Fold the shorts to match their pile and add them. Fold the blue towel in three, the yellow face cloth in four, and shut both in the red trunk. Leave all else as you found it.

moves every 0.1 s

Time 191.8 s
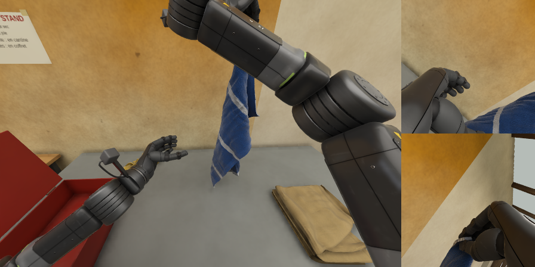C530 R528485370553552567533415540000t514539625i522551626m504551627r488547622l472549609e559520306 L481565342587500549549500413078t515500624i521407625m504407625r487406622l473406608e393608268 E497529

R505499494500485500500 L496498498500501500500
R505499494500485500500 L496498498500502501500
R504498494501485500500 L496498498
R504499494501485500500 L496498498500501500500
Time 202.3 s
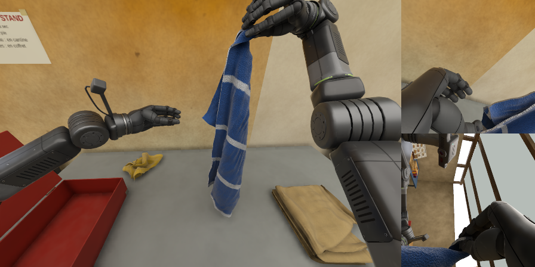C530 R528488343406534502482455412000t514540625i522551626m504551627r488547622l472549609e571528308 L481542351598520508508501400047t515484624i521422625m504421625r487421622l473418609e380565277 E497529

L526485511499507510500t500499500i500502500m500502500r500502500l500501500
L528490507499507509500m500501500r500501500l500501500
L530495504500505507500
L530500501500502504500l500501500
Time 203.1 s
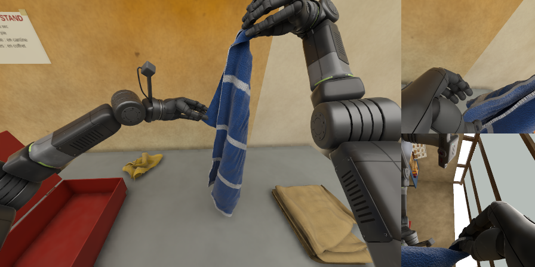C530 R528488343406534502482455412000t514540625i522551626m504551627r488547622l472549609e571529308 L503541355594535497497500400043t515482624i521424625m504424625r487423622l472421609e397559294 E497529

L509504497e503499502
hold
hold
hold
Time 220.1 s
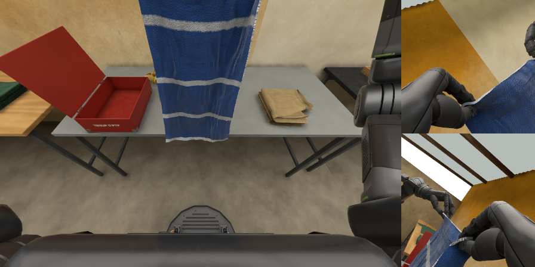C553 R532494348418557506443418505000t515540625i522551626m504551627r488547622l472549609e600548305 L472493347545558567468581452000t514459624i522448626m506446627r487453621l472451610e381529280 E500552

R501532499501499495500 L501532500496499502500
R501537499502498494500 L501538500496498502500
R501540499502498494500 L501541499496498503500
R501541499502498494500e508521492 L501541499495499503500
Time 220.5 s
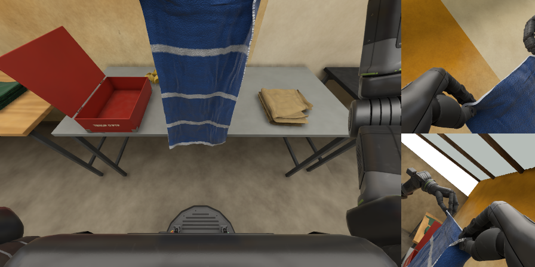C553 R532507348422562506437422502000t515540625i522551626m504551627r488547622l472549609e602557303 L472507347542562566467578447000t514458624i522448626m506446627r487453621l472451610e378535279 E500552

R501541499502499494500e509520491 L501542500495499503500
R501541499501499494500e508519491 L501541500495498503500
R500542500501498494500e506519492 L501542500495498504500
R500541500502498494500 L501541500495499503500e497509497
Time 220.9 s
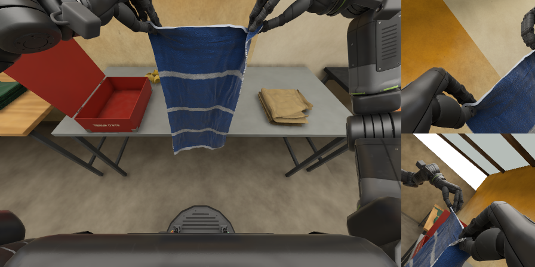C553 R533527348428569506430428498000t515540625i522551626m504551627r488547622l472549609e606565299 L472527348537570561464572440000t514458624i522448626m506446627r487453621l472451610e376540278 E500552

R500541500502498494500 L501542500495499503500
R500541500502498494500 L500541500496498503500
R500541500502498494500 L500541500495498504500
R500541500502499493500 L501542500495498504500t506460477
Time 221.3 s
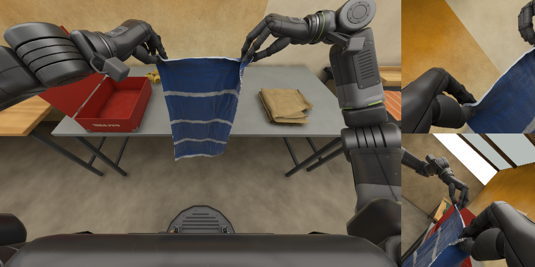C553 R533543349433574506425434495000t515540625i522551626m504551627r488547622l472549609e607573296 L472543348533574558463567436000t514458624i522448626m506446627r487453621l472451610e376546278 E500552

R499541500503499493500 L501541501494498503500
R499542499503498493500e503512491 L501542501493498503500
R499543499503498492500e503511491 L500542500493498504500
R499543499503498492500e502512492 L501543500494498504500
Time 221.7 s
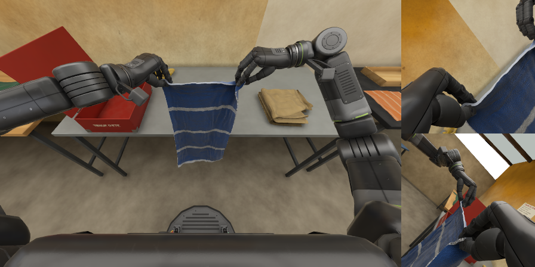C553 R533562349441580508419441491000t515541625i522551626m504551627r488547622l472549609e608579292 L473562349528581551462559429000t515458624i522448626m506445627r487453621l472451610e376552279 E500552

R499544500503498493500e501513493 L501544501494498504500m499517491
R499543501503498493500 L501543501493498503500
R500542501503498492500 L500542501493497503500
R499541500503498492500 L500542501493497504500e506511507
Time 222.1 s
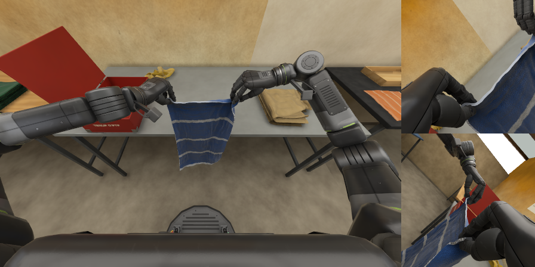C553 R533583350451586510413452485000t515541625i522551626m504551627r488547622l472549609e608584290 L473583349522588543462548421000t514457624i522447626m505445627r487453621l472451610e378558282 E500552

R499540500504498493500 L500541502494498504500
R499540500504498493500 L500539502494498504500
R499539501503498493500 L501538503493498503500
R499537503503499492500 L501537504493498503500
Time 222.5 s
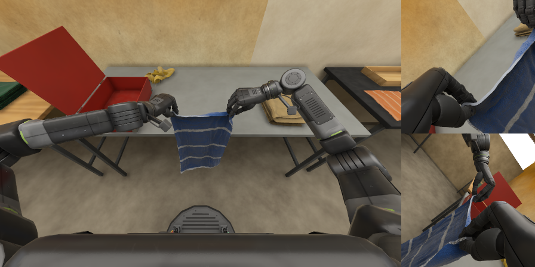C553 R532601351459590513410462481000t515541625i522551626m504551627r488547622l472549609e607589288 L473601350516592535462538416000t514457624i522447626m505445627r487453621l472451610e381564285 E500552

R499537507504499493500 L500537508494498503500
R500536512506500494500 L500536513494498503500e512509511
R499536520506500494500 L501535521494498503500
R500534527506500494500 L501533529494498503500
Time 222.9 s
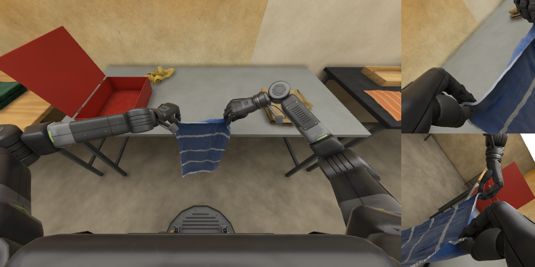C553 R532617357468593519407472478000t515541625i522551626m504551627r488547622l472549609e603592289 L473617356511596526463529412000t514457624i522447626m505445627r487453621l472451610e386568289 E500552

R499528531506500494500e481499516 L500529533494498503500
R500523534506500495500e479496518 L500524536495498502500
R500517536505500497500e474493521 L500517536497499501500
R500515536 L500514536
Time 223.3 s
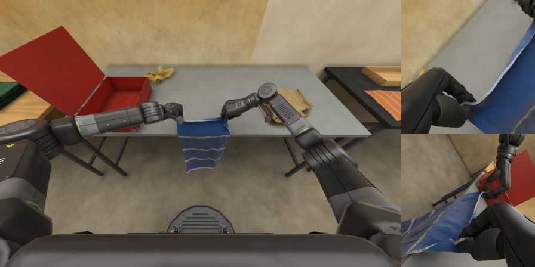C553 R532627369473593525405479476000t515541625i522551626m504551627r488547622l472549609e593591296 L473627369508598519464521409000t514457624i522447626m505445627r487453621l472451610e395570296 E500552

R500510536501501499500 L499509536
R500507534 L499508534
R500503529 L500503529
R500501522 L500501521
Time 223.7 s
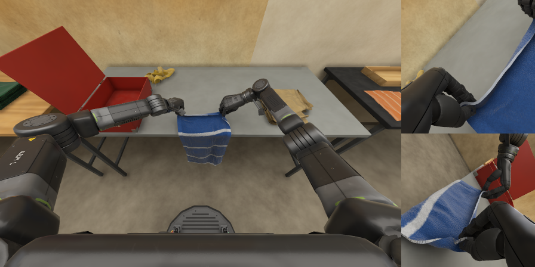C553 R532632385474593526405480476000t515541625i522551626m504551627r488547622l472549609e578584307 L473632385508598519464520409000t514457624i522447626m505445627r487453621l472451610e403571302 E500552

R501499511 L500498511
Le503496503
hold
hold
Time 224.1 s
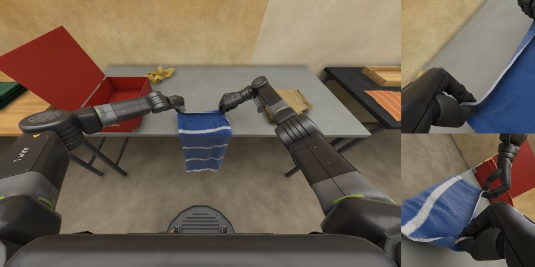C553 R532632389474593526405480476000t515541625i522551626m504551627r488547622l472549609e573580310 L473632388508598519464521409000t514457624i522447626m505445627r487453621l472451610e405570303 E500552

hold
hold
hold
L500499499
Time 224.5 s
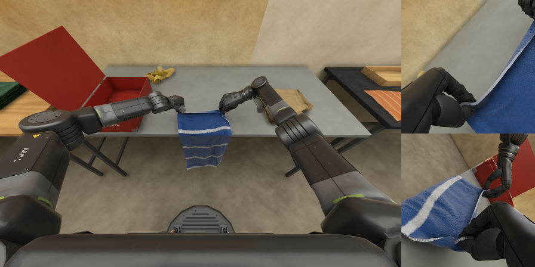C553 R532632389474593526405480476000t515541625i522551626m504551627r488547622l472549609e573580310 L472632388508598519464521409000t514457624i522447626m505445627r487453621l472451610e405570303 E500552

hold
hold
hold
hold
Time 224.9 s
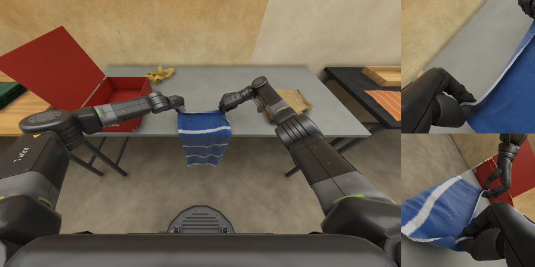C553 R532632389474593526405480476000t515541625i522551626m504551627r488547622l472549609e573580310 L472632388508598519464521409000t514457624i522447626m505445627r487453621l472451610e405570303 E500552

hold
hold
hold
hold
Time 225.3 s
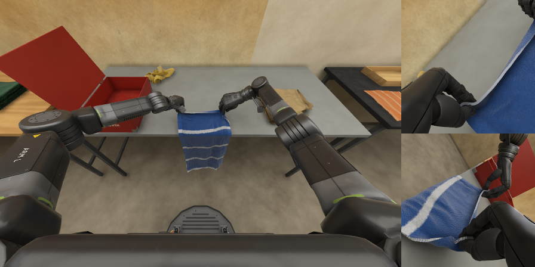C553 R532632389474593526405480476000t515541625i522551626m504551627r488547622l472549609e573580310 L472632388508598519464521409000t514457624i522447626m505445627r487453621l472451610e405570303 E500552

hold
hold
hold
hold
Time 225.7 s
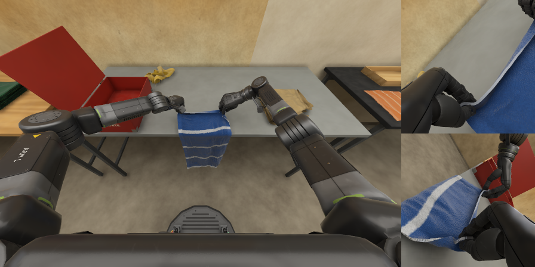C553 R532632389474593526405480476000t515541625i522551626m504551627r488547622l472549609e573580310 L473632388508598519464521409000t514457624i522447626m505445627r487453621l472451610e405570303 E500552

hold
hold
hold
hold
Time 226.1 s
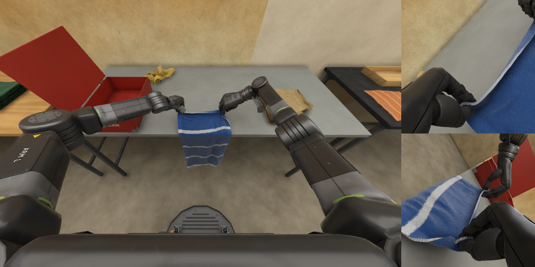C553 R532632389474593526405480476000t515541625i522551626m504551627r488547622l472549609e573580310 L472632388508598519464521409000t514457624i522447626m505445627r487453621l472451610e405570303 E500552

hold
hold
hold
hold
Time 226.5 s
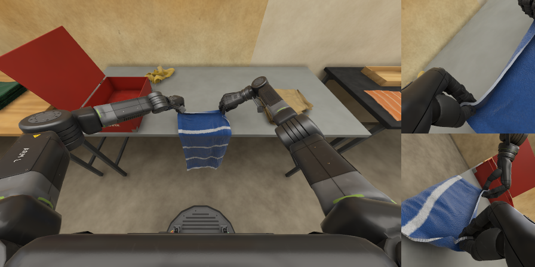C553 R532632389474593526405480476000t515541625i522551626m504551627r488547622l472549609e573580310 L472632388508598519464521409000t514457624i522447626m505445627r487453621l472451610e405570303 E500552

hold
hold
hold
hold
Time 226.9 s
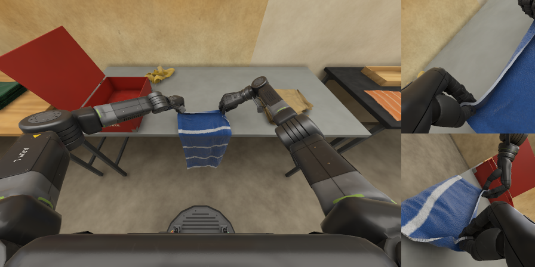C553 R532632389474593526405480476000t515541625i522551626m504551627r488547622l472549609e573580310 L472632388508598519464521409000t514457624i522447626m505445627r487453621l472451610e405570303 E500552

hold
hold
hold
hold
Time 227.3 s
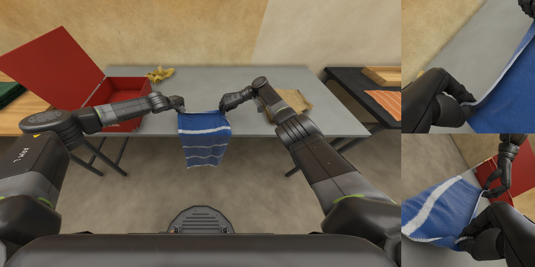C553 R532632389474593526405480476000t515541625i522551626m504551627r488547622l472549609e573580310 L472632388508598519464521409000t514457624i522447626m505445627r487453621l472451610e405570303 E500552

hold
B503500500
B508500500
B516500500
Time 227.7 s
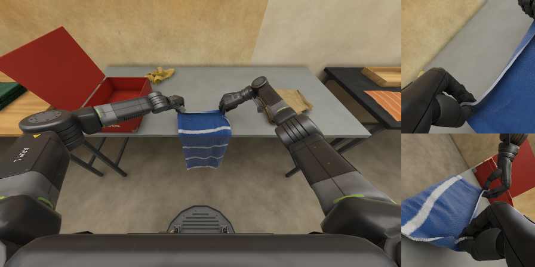C553 R532632389474593526405481476000t515541625i522551626m504551627r488547622l472549609e573580311 L472632389508598520464521409000t514457624i522447626m505445627r487453621l472451610e405570304 E500552

B524500500
B531500501
B537500501
B542500501
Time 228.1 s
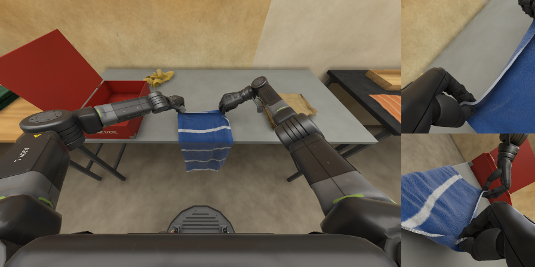C553 R532632389474593526405480476000t515541625i522551626m504551627r488547622l472549609e572580313 L472632389508598519464521409000t514457624i522447626m505445627r487453621l472451610e405570306 E500552

B547500500
B552500501
B555500501
B557500501
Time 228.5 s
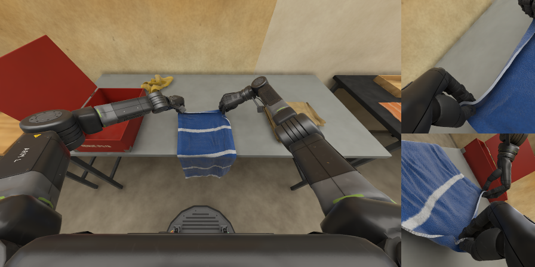C553 R532632389474593526405480476000t515541625i522551626m504551627r488547622l472549609e572580310 L472632388508598519464521409000t514457624i522447626m505445627r487453621l472451610e405570303 E500552

B560500501
B561500501
B559500501
B559500501
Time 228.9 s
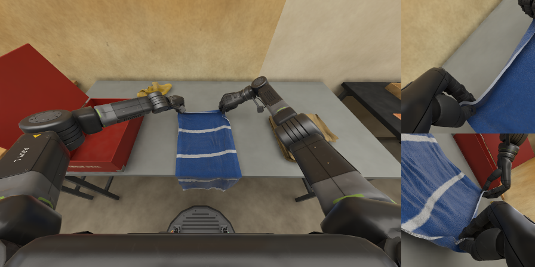C553 R532632388474593526405480476000t515541625i522551626m504551627r488547622l472549609e573580310 L473632388508598519464521409000t514457624i522447626m505445627r487453621l472451610e405570303 E500552

B557500501
B555500500
B550500500
B546500501
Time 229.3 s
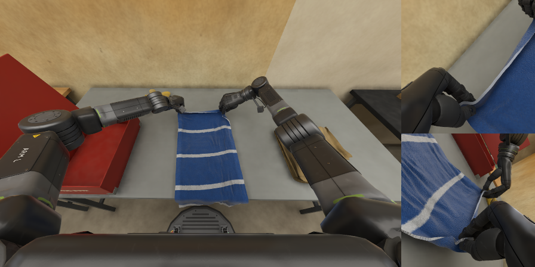C553 R532632388474593526405480476000t515541625i522551626m504551627r488547622l472549609e573580309 L472632388508598519464521409000t514457624i522447626m505445627r487453621l472451610e405570302 E500552

B541500501
R500498497 B535500500
B529500500
B522500501
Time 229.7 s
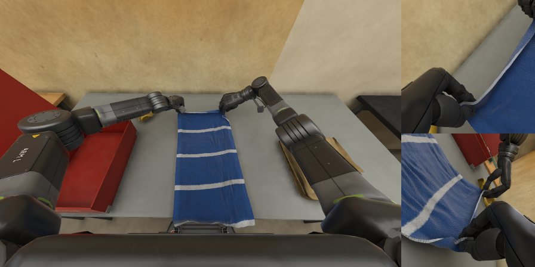C553 R532632388474593526405480476000t515541625i522551626m504551627r488547622l472549609e573580309 L472632387508598519464521409000t514457624i522447626m505445627r487453621l472451610e405570302 E500552

B515500501
B508500500
hold
hold
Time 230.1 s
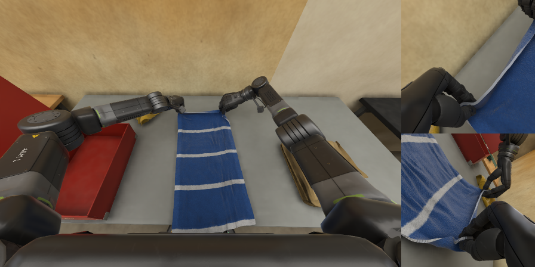C553 R532632388474593526405480476000t515541625i522551626m504551627r488547622l472549609e573580309 L472632387508598519464521409000t514457624i522447626m505445627r487453621l472451610e404570302 E500552

hold
hold
hold
hold
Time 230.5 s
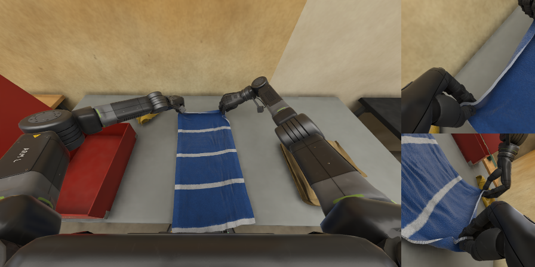C553 R532632389474593526405480476000t515541625i522551626m504551627r488547622l472549609e572580310 L472632388508598519464521409000t514457624i522447626m505445627r487453621l472451610e405570303 E500552

hold
hold
hold
hold
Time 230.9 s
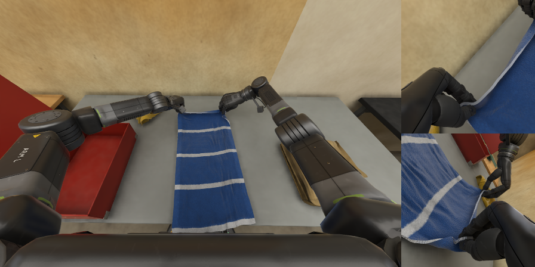C553 R532632389474593526405480476000t515541625i522551626m504551627r488547622l472549609e573580310 L472632388508598519464521409000t514457624i522447626m505445627r487453621l472451610e405570303 E500552

R500502503502503500500 L500502504501500500500
R500506508505506500500 L500506510
R501509512508509500500 L501510515502500499500
R501511515509511500500 L501511518
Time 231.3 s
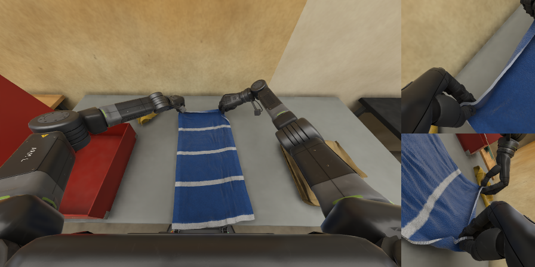C553 R532635392477591534403482482000t515541625i522551626m504551627r488547622l472549609e574583308 L473635392509597521464522409000t514457624i522447626m505445627r487453621l472451610e408572304 E500552

R501512517509512501500 L501512519502501499500
R501512516509512501500 L500511519503501500500
R501510512508510500500 L499510515
R501506508506507500500 L500506510501500500500
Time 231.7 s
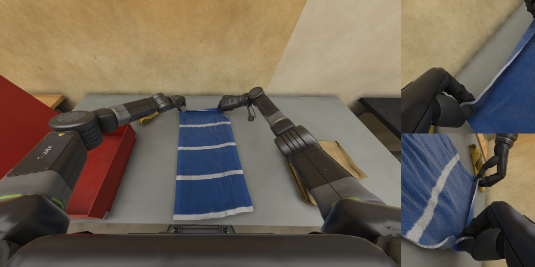C553 R533640400483586549402482497000t515541625i522551626m504551627r488547622l472549609e574588306 L473640401510597523463525411000t514457624i522447626m505445627r487453621l472451610e415574307 E500552

R501502504 L500502505501500499500
hold
R500498499501501500500
hold
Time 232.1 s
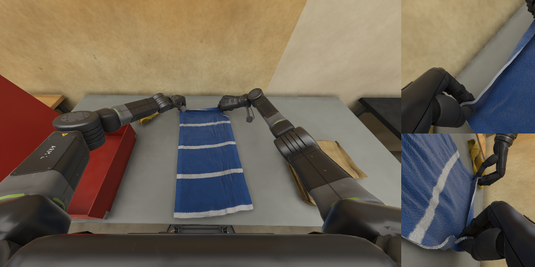C553 R533641401484585551402482499000t515541625i522551626m504551627r488548622l472549609e574589305 L473641402510597524463526411000t514457624i522447626m505445627r487453621l472451610e417575307 E500552

hold
L500499498
hold
R500494497499498499500 L500494496
R500487493499496499500 L500487493
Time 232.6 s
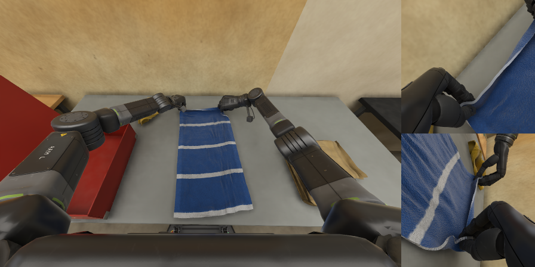C553 R533640401484585550402482498000t515541625i522551626m504551627r488548622l472549609e574589305 L473640401510597524463526411000t514457624i522447626m505445627r487453621l472451610e416575307 E500552

R501479489498494498500 L500479489
R502475484497492498500 L500475484e483488496
R502472483497492498500 L501473481e482485496
R502473482497492498500 L501473479e482487495
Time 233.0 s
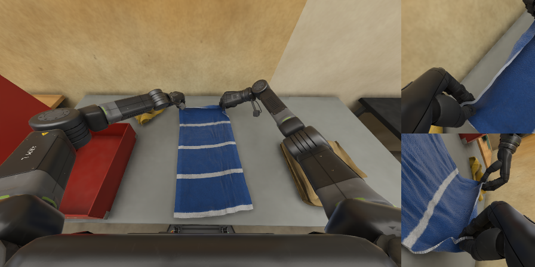C553 R533630394481587545402485487000t515541625i522551626m504551627r488547622l472549609e581587304 L473630395510596524463527411000t514457624i522447626m505445627r487453621l472451610e409570305 E500552

R502475482497493498500 L501475477
R503475481498494498500 L501475476
R503479483498495498500 L501480478
R503485487498496499500 L501485483
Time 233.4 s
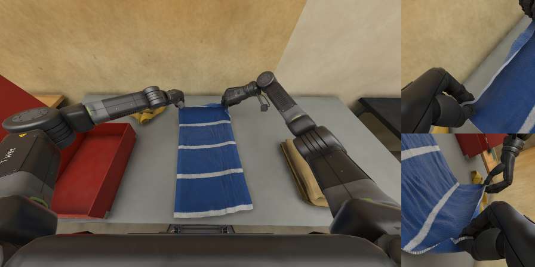C553 R535621387480589540403488479000t515541625i522551626m504551627r488547622l472549609e587585303 L474621386510596524463527411000t514457624i522447626m505445627r487453621l472451610e401567302 E500552

R501491493498497500500 L501492489
R500496497
hold
hold
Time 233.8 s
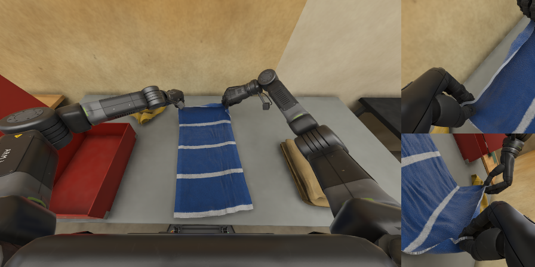C553 R535620386479590539403487478000t515541625i522551626m504551627r488548622l472549609e588584303 L474620384510597524463526411000t514457624i522447626m505445627r487453621l472451610e400566301 E500552

L500498499
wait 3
L500498499
hold
hold
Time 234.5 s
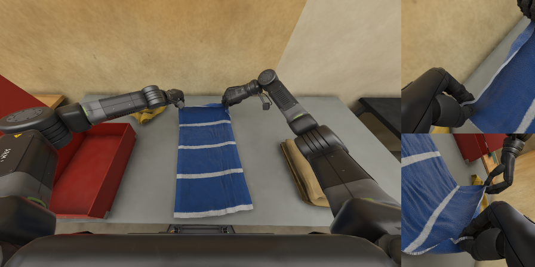C553 R535620386479590539403487478000t515541625i522551626m504551627r488548622l472549609e588585303 L474619384510597524463526411000t514457624i522447626m505445627r487453621l472451610e400566301 E500552

hold
B499500500
B491499500
R500498499 B477499500
B462498501
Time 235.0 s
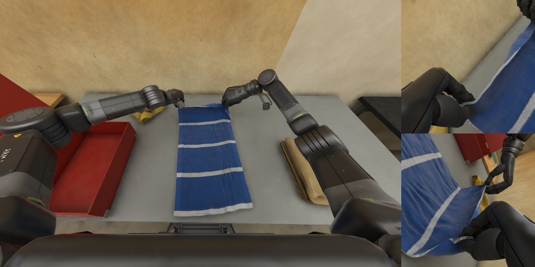C554 R535620385479590538403487478000t515541625i522551626m504551627r488547622l472549609e588584300 L474620383510597523463526411000t514457624i522447626m505445627r487453621l472451610e400566298 E500552

B450497501
B443496501
B440496501
B442496501
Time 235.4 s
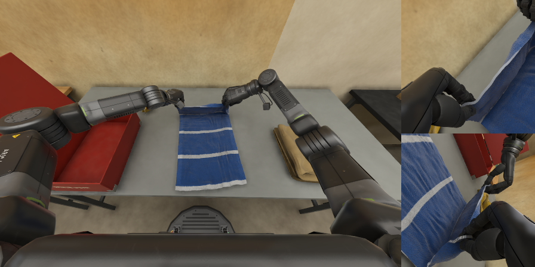C553 R535619386479590539403487478000t515541625i522551626m504551627r488547622l472549609e588585300 L474619384510596524463527411000t514457624i522447626m505445627r487453621l472451610e399566298 E500552

B449497501
B459498501
B472499501
B486499501
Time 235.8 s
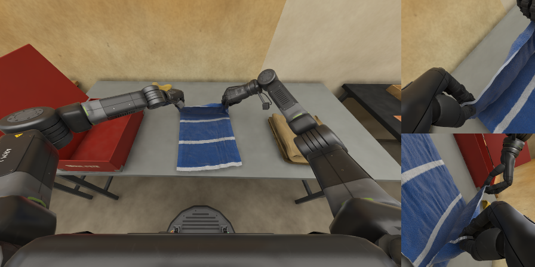C553 R534619387479590539403487478000t515541625i522551626m504551627r488547622l472549609e587584305 L474619385510596525463527411000t514457624i522447626m505445627r487453621l472451610e400566303 E500552

hold
hold
hold
hold
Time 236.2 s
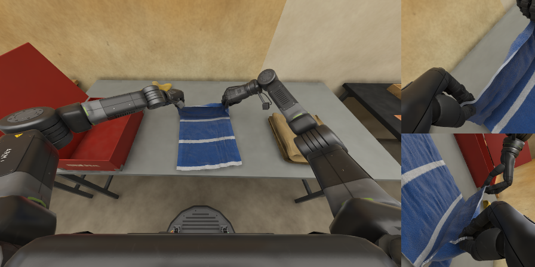C553 R535620387479590538403487478000t515541625i522551626m504551627r488547622l472549609e587584303 L474620384510597524463526411000t514457624i522447626m505445627r487453621l472451610e400566301 E500552

hold
hold
hold
hold
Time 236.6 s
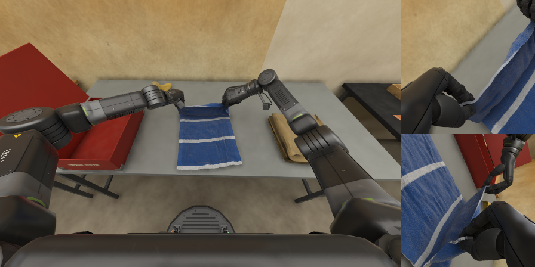C553 R535619387479590539403487478000t515541625i522551626m504551627r488547622l472549609e588584303 L474619384510596524463526411000t514457624i522447626m505445627r487453621l472451610e400566301 E500552

hold
hold
hold
hold
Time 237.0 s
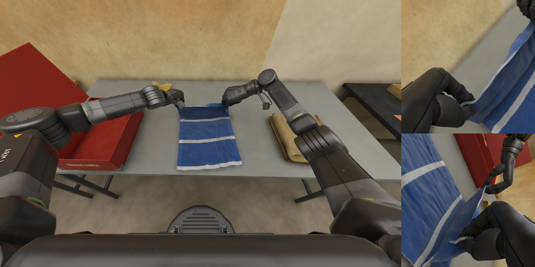C553 R535619386479590539403487478000t515541625i522551626m504551627r488547622l472549609e588584303 L474619384510597524463526411000t514457624i522447626m505445627r487453621l472451610e400566301 E500552

R500499498 L500499498
R501503496501499499500 L500503494503500499500
R501507492502497499500 L500508489506500498500
R502512488503496499500 L500513484508500497500
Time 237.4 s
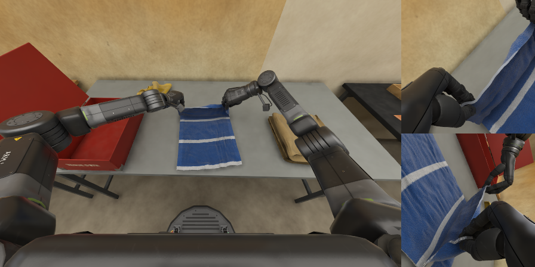C553 R535621386479590539404488477000t515541625i522551626m504551627r488547622l472549609e588586302 L474620383511596527463529412000t514457624i522447626m505445627r487453621l472451610e398569299 E500552

R502515486503495499500 L500516481509500496500
R502517486503494498500 L500518481510500496500
R502518487503494498500 L500519481511500495500
R502518487504495497500 L500520482511500495500
